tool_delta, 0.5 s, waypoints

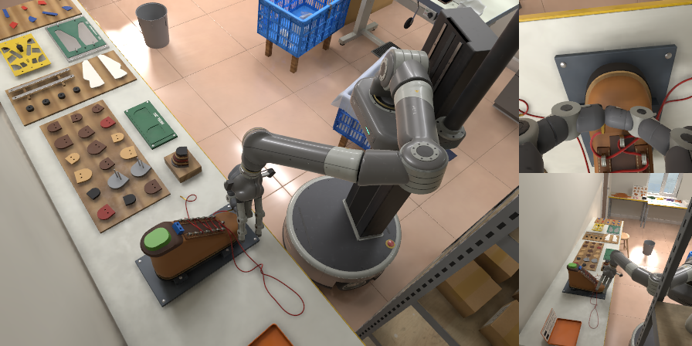R -23 1035 575, -22 96 -16, 49 -3 -87, 0, tips 0 -12 158, 30 100 173, 0 7 160, -30 101 174. Base. Camera 1128, 4 82 57, 100 -5 0

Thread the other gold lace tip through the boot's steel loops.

R501520519500504525500t500502499i500501500m500496498r500499501 B500500500
